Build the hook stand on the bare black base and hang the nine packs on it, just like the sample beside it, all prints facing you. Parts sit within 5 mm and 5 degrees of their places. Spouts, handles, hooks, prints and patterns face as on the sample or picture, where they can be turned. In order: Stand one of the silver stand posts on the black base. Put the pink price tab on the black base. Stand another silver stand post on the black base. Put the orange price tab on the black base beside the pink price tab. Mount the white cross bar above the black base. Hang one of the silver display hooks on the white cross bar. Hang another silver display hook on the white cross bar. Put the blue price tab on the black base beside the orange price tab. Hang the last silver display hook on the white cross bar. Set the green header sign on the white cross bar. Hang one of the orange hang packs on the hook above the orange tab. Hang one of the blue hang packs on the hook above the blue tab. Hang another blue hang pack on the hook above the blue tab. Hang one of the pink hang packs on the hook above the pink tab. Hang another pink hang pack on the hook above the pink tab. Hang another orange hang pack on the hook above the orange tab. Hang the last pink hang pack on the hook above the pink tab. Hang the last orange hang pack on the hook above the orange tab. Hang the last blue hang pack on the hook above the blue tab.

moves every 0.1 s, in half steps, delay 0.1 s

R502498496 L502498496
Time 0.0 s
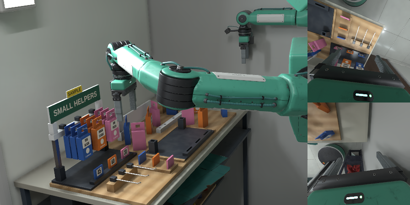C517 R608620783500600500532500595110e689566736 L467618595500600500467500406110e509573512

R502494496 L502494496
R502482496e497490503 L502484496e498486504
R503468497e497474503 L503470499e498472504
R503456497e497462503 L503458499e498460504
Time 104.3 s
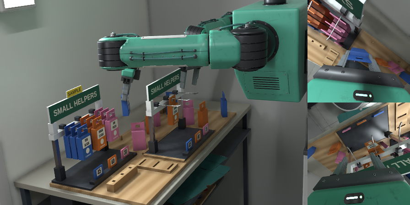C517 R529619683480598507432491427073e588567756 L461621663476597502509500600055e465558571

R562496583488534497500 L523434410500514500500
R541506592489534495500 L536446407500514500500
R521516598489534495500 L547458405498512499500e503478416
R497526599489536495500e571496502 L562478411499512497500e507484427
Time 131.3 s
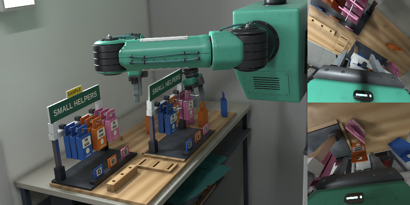C517 R541651714520597488553499585072e616587758 L475620649500600500511500599072e464558557

R513546490
R508532492
R504516495
hold
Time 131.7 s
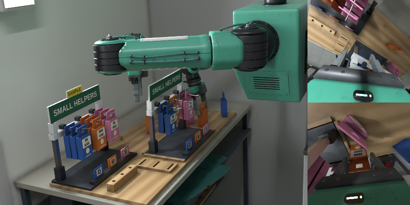C517 R543661713520597488553499585072e617591757 L475620649500600500511500599072e464558557

hold
R501496498500502500482
hold
hold
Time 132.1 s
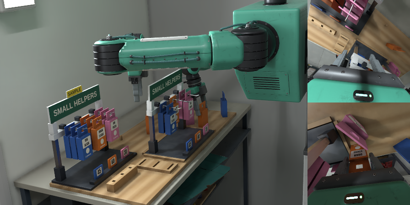C517 R543661713520597488554500584057e617591757 L475620649500600500511500599072e464558557

R502498496500500500497
R502496496499498502500
R502484496498490504500
R501470498498480506496
R502464496497472507508
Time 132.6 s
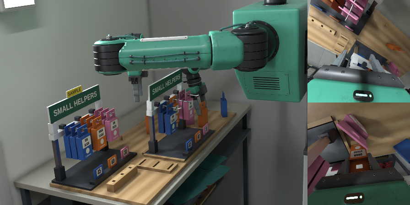C517 R543659713518598488550501587055e618590758 L475620650500600500511500599072e464558557

R502464494497466507500
R505464493497464507500e501480507
R506464492496464509500
R509466489496462509500
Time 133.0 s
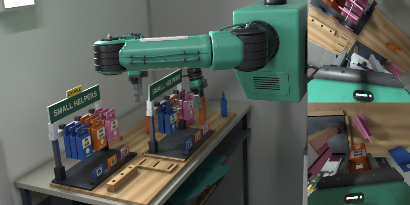C517 R544652712516598490530505595055e619587758 L475620649500600500511500599072e464558557

R510468487499462508500
R513470484499462508500
R514472482499462508500
R515474480499464508500
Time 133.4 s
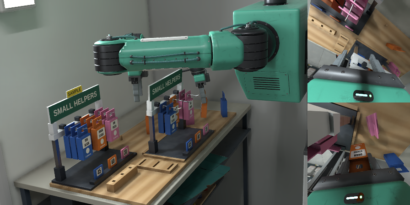C517 R546646710512599492501508600055e621584759 L475620649500600500511500599072e464558557

R518476479499464508500
R520480478499462508500
R521482476499462506500
R520484474499464506500
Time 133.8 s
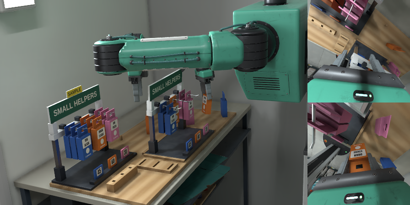C517 R550640706507600494469508595055e624581760 L475620649500600500511500599072e464558557

R520484474499462506500
R519486471499462506500
R517488470499462506500e496494500
R513488469501462507500e489496500
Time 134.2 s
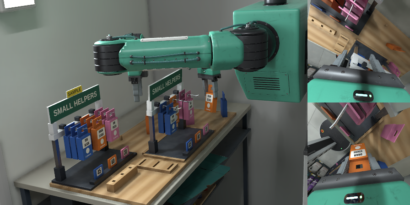C517 R554638700504600496444506582055e625580760 L475620649500600500511500599072e464558557

R510488467501462507500e485498500
R506488466502462505500
R502490464502464505500
R500492465502464505500
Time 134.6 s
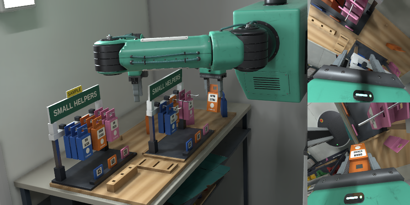C517 R556635694501600498422502563055e621581760 L475620649500600500511500599072e464558557

R496492463502462505500
R493492465504462506500
R493492466504462506500
R491494466505462504500
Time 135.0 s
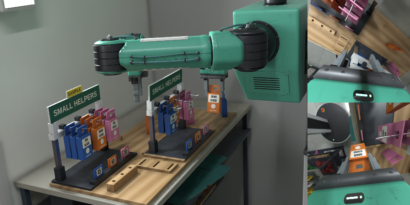C517 R554634687496600500408497539055e613582759 L475620649500600500511500599072e464558557

R489496465505462504500
R486496466505462504500
R487496468505462504500
R486496468505464504500
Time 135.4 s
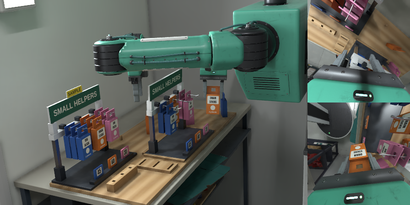C517 R552634681494600502401493515055e606584758 L475620649500600500511500599072e464558557

R486496468505464504500e451498488
R483496469507462505500
R483498469507462505500
R482498471507462503500
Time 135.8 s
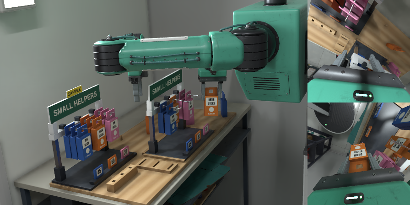C517 R549633674490599504401490486055e595584755 L475620649500600500511500599072e464558557

R482498471507462503500
R481500472507462503500
R480500472507464503500
R479502473508464501500
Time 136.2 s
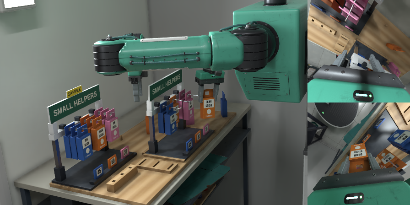C517 R544633668486599506410490458055e585584751 L475620649500600500511500599072e464558557

R479504473508462501500
R477506477507462503500
R476506479509464504500
R475508483510464502500
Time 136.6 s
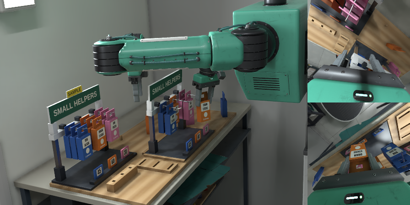C517 R538635662482598508427492432055e574583746 L475620649500600500511500599072e464558557

R473510486511464500500
R473514493510464502500
R475514498510466502500
R485508500506478501500
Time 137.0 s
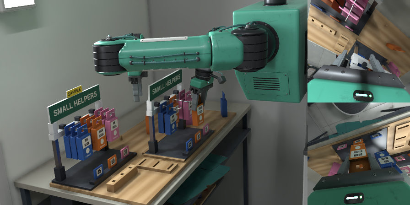C517 R532638660478597511448498415055e569582743 L475620649500600500511500599072e464558557

hold
hold
hold
hold
R503500499
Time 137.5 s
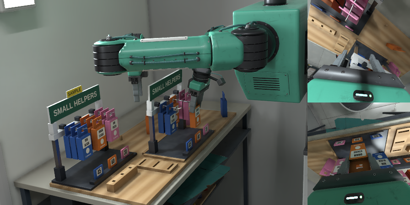C517 R531638660478597512454500411055e568581743 L475620649500600500511500599072e464558557

R504500500
hold
hold
hold
R488498508
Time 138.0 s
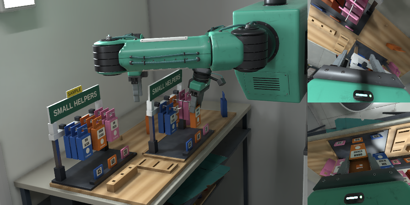C517 R531638660478597512454500411055e569581743 L475620649500600500511500599072e464558557

R476496516499502502500
R467498521
R463502519
R459502519500500500500
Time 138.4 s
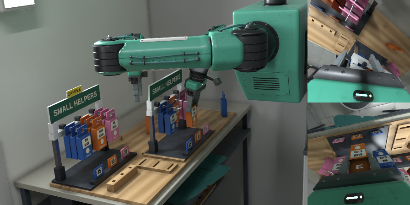C517 R526638663477597511453499412055e570580745 L475620649500600500511500599072e464558557

R458498521
R466498518
R477502512
R491502507
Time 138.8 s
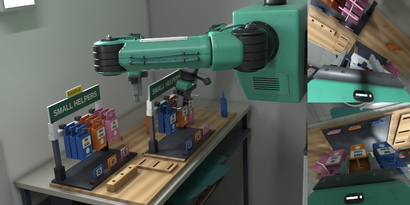C517 R518639668478597511453500412055e570579745 L475620649500600500511500599072e464558557

hold
hold
hold
R501498498500500500517
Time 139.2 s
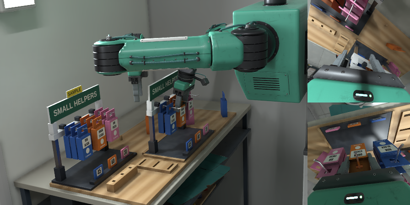C517 R516639669478597511453500412055e571579745 L475620649500600500511500599072e464558557

hold
hold
hold
R505490498
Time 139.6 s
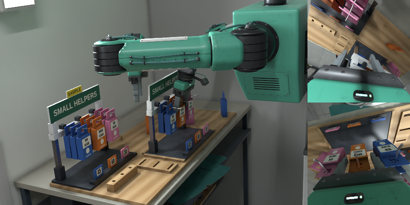C517 R516639669478597511453499412072e571579745 L475620649500600500511500599072e464558557

R509474495
R511456494e495472502
R514446493
R519446497498504499500
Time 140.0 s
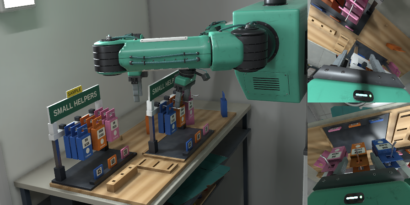C517 R518633668477597511453499412072e570576746 L475620649500600500511500599072e464558557

R525456508496510498500
R535462524494516498500
R553460540493524497500
R562460557491530496500
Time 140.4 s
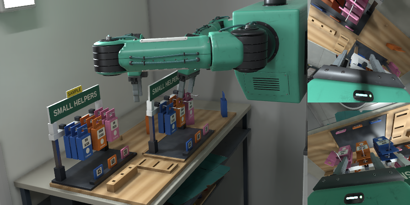C517 R524624671480597510445497417072e574571749 L475620649500600500511500599072e464558557

R564468569491532496500
R557484579492532494500
R545500587492532494500
R534514593492534494500
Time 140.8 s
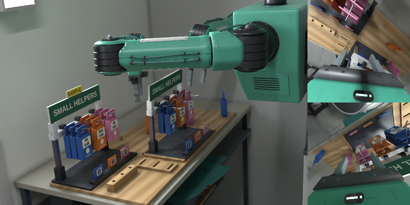C517 R537619690486599507425494434072e602568760 L475620649500600500511500599072e464558557

R524522595492534494500
R514532593494532493500e583498509
R506540592494532493500
R492548584494534493500
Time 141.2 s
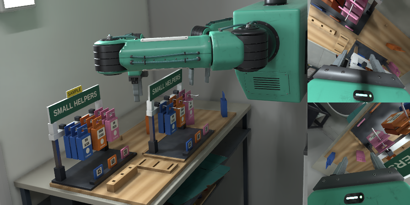C517 R540625708491600504412494453072e618568762 L475620649500600500511500599072e464558557

R479558574494534493500
R464562559496532494500
R452562540498530495500
R452552521498526495500
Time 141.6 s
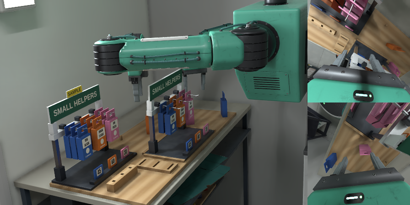C517 R535637723497600501403497476072e622571762 L475620650500600500511500599072e464558557

R460538507499520497500
R476522501501512498500
hold
R499498497
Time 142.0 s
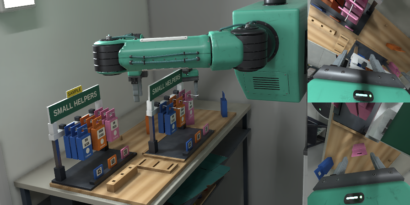C517 R527645725500600500401500488072e614576761 L475620650500600500511500599072e464558557

hold
hold
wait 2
R500496496
hold
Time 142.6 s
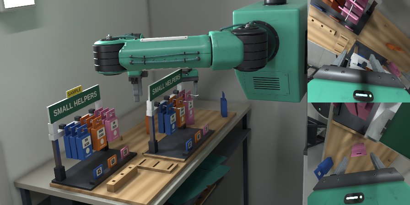C517 R527645725500600500401500488072e613576761 L475620649500600500511500599072e464558557

hold
hold
R502520496
R502542494
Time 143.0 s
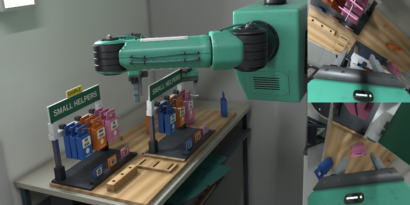C517 R527646725500600500401500488072e613576760 L475620649500600500511500599072e464558557

R502556496e487520494
R501556498500502500500e487520494
R501546498e489516495
R502534496500500500500
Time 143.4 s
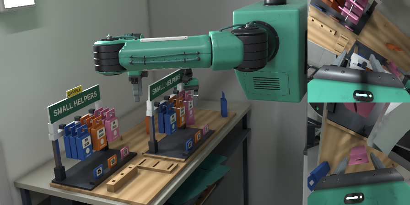C517 R527657725500600500401500489072e612580760 L475620649500600500511500599072e464558557

R502516496
hold
R501498498
R501498498500500500482
hold
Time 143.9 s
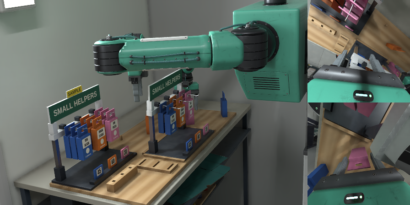C517 R527661725500600500401500489072e611581759 L475620649500600500511500599072e464558557

hold
R501498498500500500497
R501494498
R501482498500508500500 L503496503
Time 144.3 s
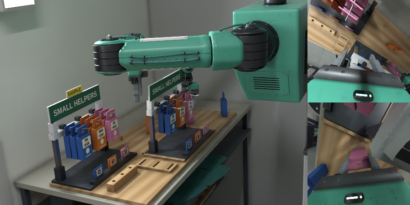C517 R527660725500600500401500489055e611581759 L475620649500600500511500599072e464558557

R502468496500518500496 L504496515
R504462495500528500508 L506504531
R507462494500534500500 L507516544499500502500
R510464491500536500500 L510526557501500503500
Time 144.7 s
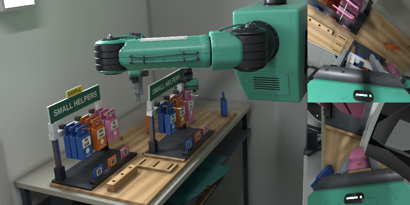C517 R527653724500600500400500508055e613579760 L476621656499600500511500599072e464559564

R514466488500536500500 L511532566501500503500
R518468484500538500500 L510534572501500503500e515514576
R519472480500538500500 L512534575500500504500
R523476477501536498500 L513534577502500505500
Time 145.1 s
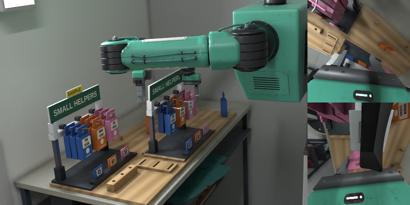C517 R530648722499600500405499532055e615578760 L478628670498600500511501599072e466561575

R524478475501536498500 L513536577
R524482475500536500500 L509536576501500503500
R523484473500538500500 L509534576503500503500
R523486471500538500500 L511534576503500503500
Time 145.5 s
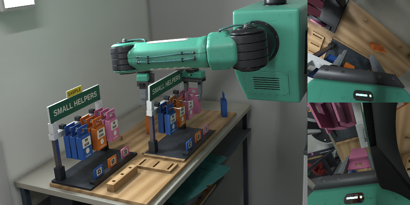C517 R535644717499600500417499556055e618577761 L480636687496600500511501599072e472566593

R522488468500536500500 L510532574502500505500e546518576
R519490467500536500500e496498500 L508530567e548516575
R517492466500538500500 L507524560
R514492462500538500500 L505520548
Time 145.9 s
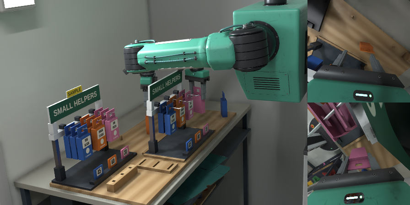C517 R540642710499600500439499579055e619577761 L482644704493600500511500599072e484572612

R514494462500536500500 L505514535
R512494462501536498500 L504508517
R512496462499536497500
R510496461498538499500
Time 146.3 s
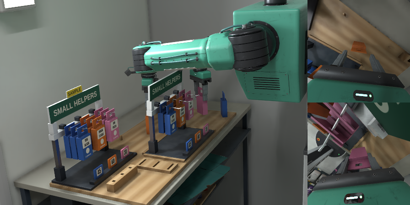C517 R542641703499600500463500593055e616579760 L483647709493600501511500599072e488574617

R508496460500538500500
R508498462500536500500 L501496498
R508498462500536500500
R508498462500538500500
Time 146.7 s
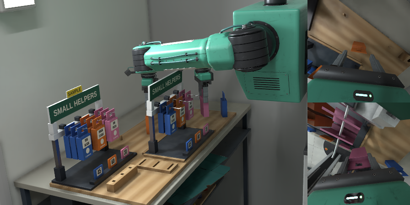C517 R544641696499600500487500599055e613582759 L483646710493600501511500599072e488574617

R506498461500538500500
R502496460500536500500
R499494461500536500500 L502498496
R497494462500538500500e465510489
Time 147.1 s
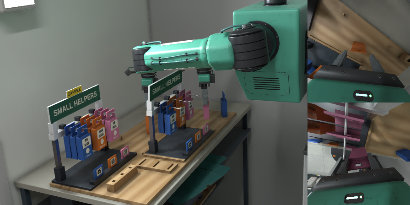C517 R544640687499600500518500598055e607586757 L483646710493600501511500599072e488574617

R492494464500538500500
R483490469500536500500
R480490476500532500500
R487492486500520500500
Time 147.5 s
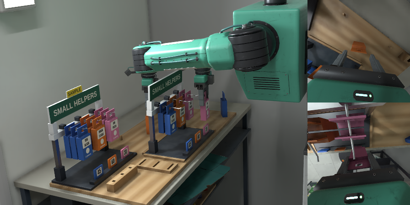C517 R542639682498600500541501591055e601588755 L483646710493600501511500599072e488574617

R497496492500508500500
R502498496
hold
hold
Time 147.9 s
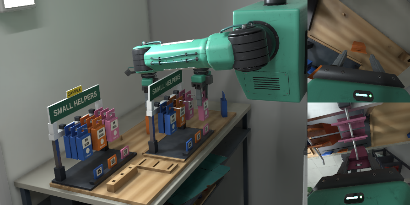C517 R541639681499600500547501588055e598589755 L483646710493600501511500599072e489574617

hold
R487498505502500501500 L498518495
R475500513504500502500 L497538497
R468502514 L497550497
R470506515 L497548497
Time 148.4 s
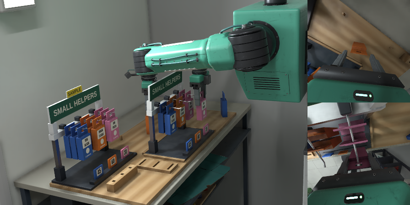C517 R537639683498600501547500588055e596589754 L483652710493600501511500599072e490578617

R476506511 L497540497
R482504507 L499528497
R490502502 L502514496
R496498498
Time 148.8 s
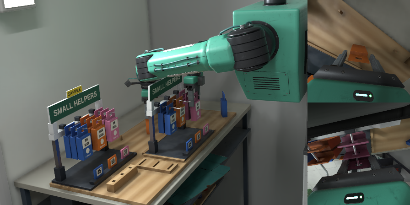C517 R532640685498600501547500588055e596589754 L482660710493600501511500599072e492581618

hold
hold
Re497492501
Re491466507
